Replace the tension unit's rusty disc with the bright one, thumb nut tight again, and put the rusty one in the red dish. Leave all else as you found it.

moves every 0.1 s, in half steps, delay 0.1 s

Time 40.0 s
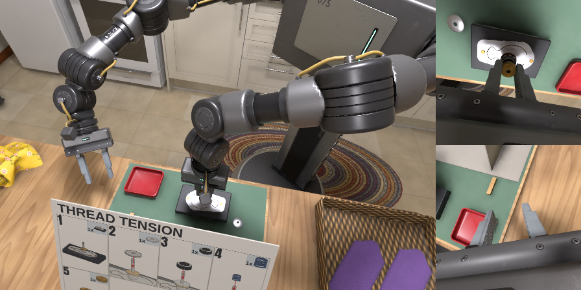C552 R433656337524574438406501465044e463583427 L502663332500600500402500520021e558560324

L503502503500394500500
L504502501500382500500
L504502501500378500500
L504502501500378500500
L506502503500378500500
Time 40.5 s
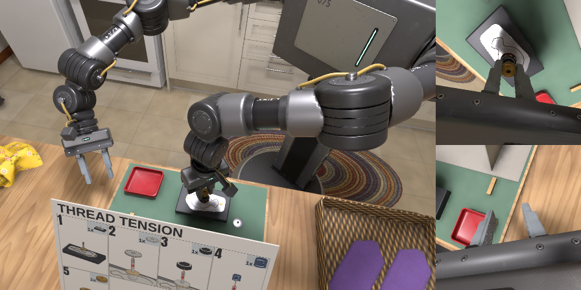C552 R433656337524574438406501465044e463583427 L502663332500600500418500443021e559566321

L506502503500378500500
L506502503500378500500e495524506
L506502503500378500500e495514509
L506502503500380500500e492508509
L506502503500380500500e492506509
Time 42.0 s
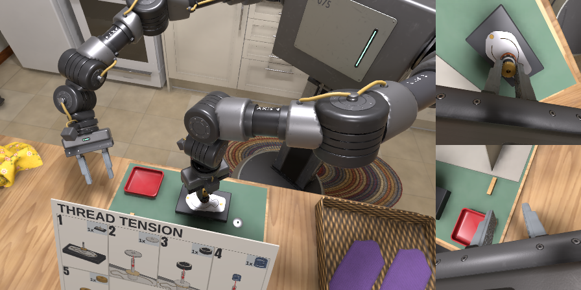C552 R433656336524574438406501465044e462584427 L502662332500600500582500557021e559572319

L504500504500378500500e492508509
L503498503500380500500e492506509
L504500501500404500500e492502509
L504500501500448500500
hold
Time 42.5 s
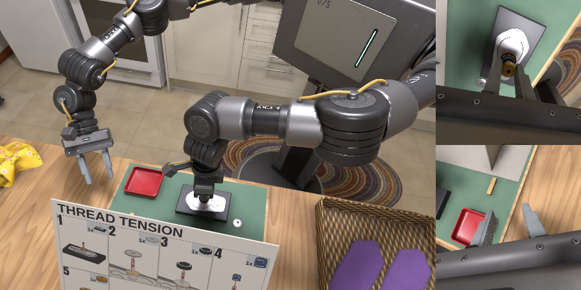C552 R433656336524574438406501465044e462584427 L502662332500600500497500600021e559571319

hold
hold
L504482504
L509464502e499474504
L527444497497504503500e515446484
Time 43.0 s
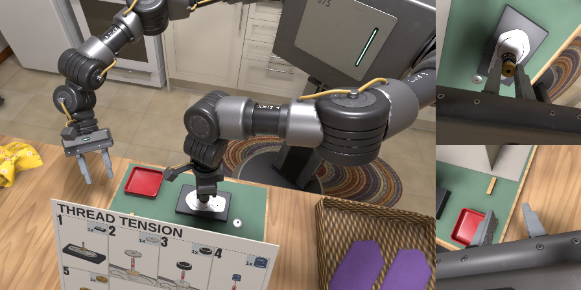C552 R433656336524574438406501465044e463583427 L502661332500600500490500599021e559570319

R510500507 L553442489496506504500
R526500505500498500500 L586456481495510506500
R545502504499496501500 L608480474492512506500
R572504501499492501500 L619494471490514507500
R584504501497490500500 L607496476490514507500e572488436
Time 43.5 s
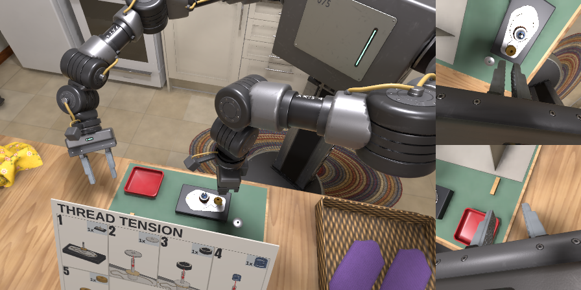C552 R436656337524574438407500464044e461583430 L516650328496600496496504600004e571559306

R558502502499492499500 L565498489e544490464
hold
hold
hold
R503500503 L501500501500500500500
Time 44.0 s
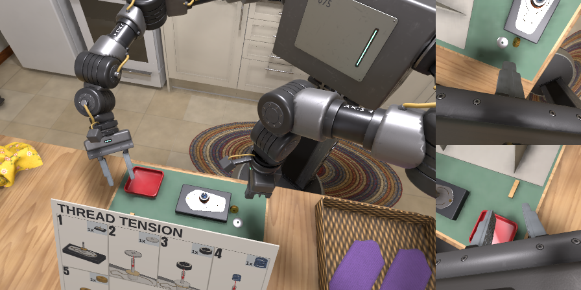C552 R447657336528574438409500459044e460584435 L530649325491599492502508600000e581556297

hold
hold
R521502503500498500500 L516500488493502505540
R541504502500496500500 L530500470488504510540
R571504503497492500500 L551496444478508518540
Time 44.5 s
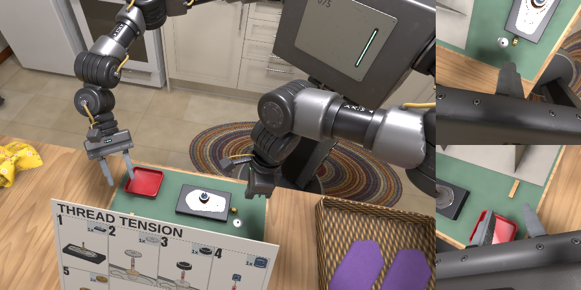C552 R448657336528574438409500459044e460584435 L531649324490599491502509600000e582556296

R595502500497488500500 L570492423470512524536
R615504502499484499500 L582490410464514527500e590494449
R622504500499484499500 L585490407462514527500
R625506503497482497500 L582488410463512526500
R622506503496484499500 L576488420466512526500
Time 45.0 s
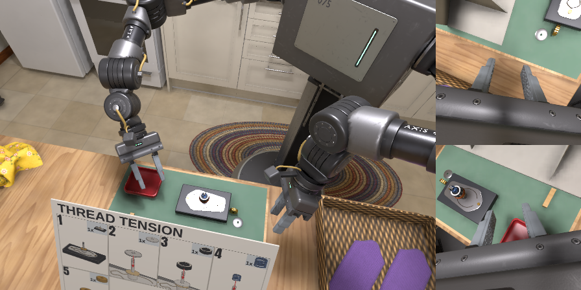C552 R471658336534573441414500450044e459586438 L547647305469590469507535594043e600554285

R612506502497484500500 L558492439474508520500
R601506503499486499500 L544496458482506514500
R575504501499490499500 L520498481490502507500
R545504504499494499500
R521502503499496499500 L499498504497500500500
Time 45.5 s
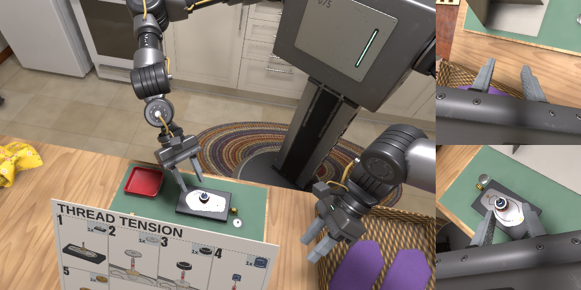C552 R497659335542571444420499440044e460590436 L560645290454577455507553584043e622560277

hold
hold
L503502506
hold
hold
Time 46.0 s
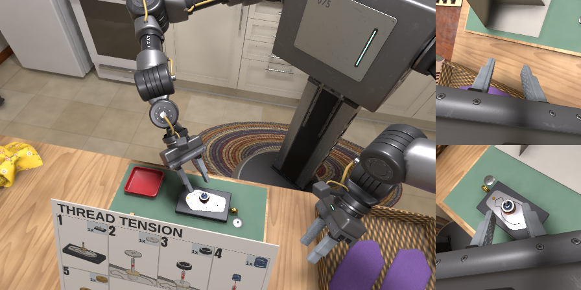C552 R499659335543571444421499438044e461590436 L559645290454576455507554584043e621560278

hold
hold
L499500507
R500500503
L499500507
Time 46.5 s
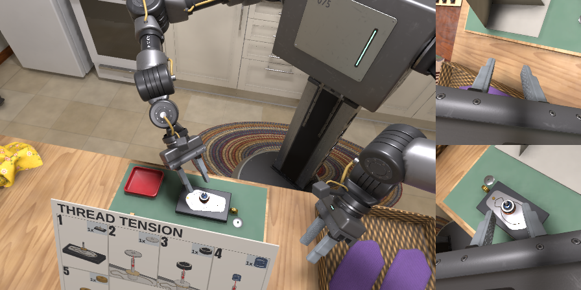C552 R499659335543571444421500438044e461590436 L559645290454576455507554584043e620560278

hold
hold
hold
R510510495
R517518491
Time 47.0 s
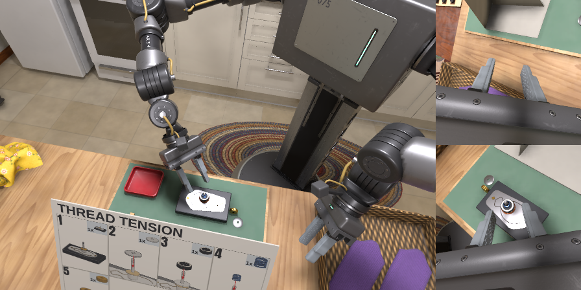C552 R499659336543571444421499438044e460590436 L559645290454576455507554584043e620560278

R523528483
R522530479
R519528482
R514520488
R510510495500500500500
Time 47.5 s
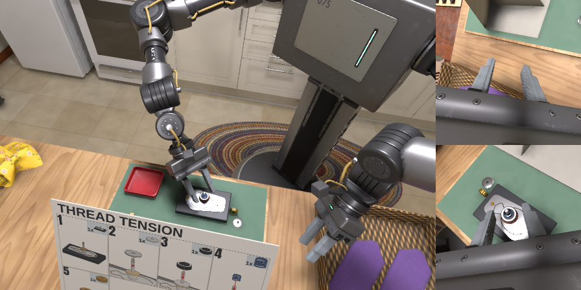C552 R503665331543571444421500438044e464595430 L559645290454576455507554584043e620560278

hold
hold
R500500503
hold
R501500501500500500495
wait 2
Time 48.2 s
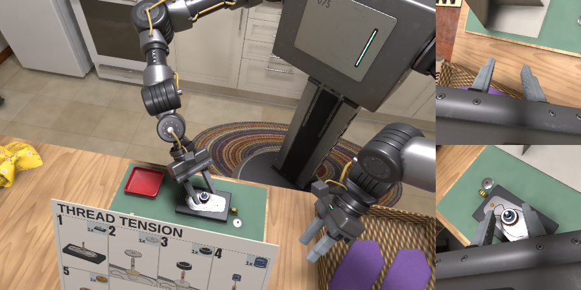C552 R504666330544571444421500438039e464595429 L559645290454576455507554584043e620560278

R500500503500500500495
hold
R501502501500500500495
R503502503
R503502503500500500495
